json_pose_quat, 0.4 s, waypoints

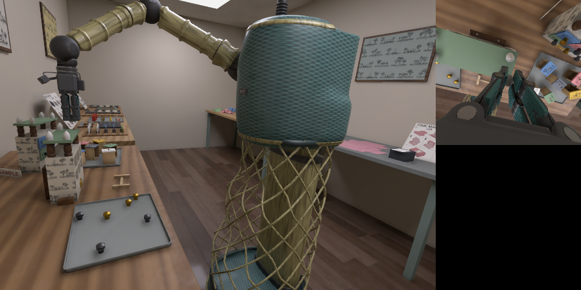R 820 -192 260, 0 -1 -100, -4 -100 1, 13. Base. Camera 719 800 394, -45 -86 -25, -89 45 6
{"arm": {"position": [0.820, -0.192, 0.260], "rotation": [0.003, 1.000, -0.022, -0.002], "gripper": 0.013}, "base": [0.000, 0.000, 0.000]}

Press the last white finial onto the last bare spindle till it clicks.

{"arm": {"position": [0.815, -0.184, 0.242], "gripper": 0.000}}
